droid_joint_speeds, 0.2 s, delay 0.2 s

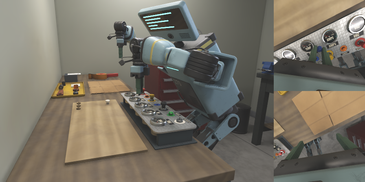R joints 157 57 -87 102 -65 115 -117, 447 -324 1077, 0 0 -100, -22 -98 0, 110. L joints 136 51 -83 116 104 -102 30, 453 232 943, 0 0 -100, -59 -81 0, 17. Torso joints 297. Base. Camera 681 1071 1152, -24 -94 -24, -97 25 0

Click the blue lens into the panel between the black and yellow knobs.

[0.00, 0.00, 0.00, 0.00, 0.00, 0.00, 0.00, 0.00, 0.00, 0.00, 0.00, -0.01, 0.00, 0.00, 0.00, 1.00, 0.000, -0.035, -0.065, 0.35]
